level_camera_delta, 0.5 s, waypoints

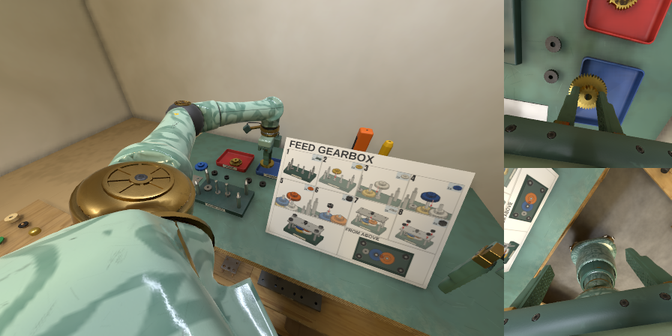R 295 275 41, 0 100 0, 47 0 -88, 110. L 63 442 604, 0 100 2, 38 -1 92, 27. Base. Head 62 39. Camera 524, 0 63 78, 100 0 0

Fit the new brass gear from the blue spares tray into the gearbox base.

R500500500500500500500 L345466398499500500474
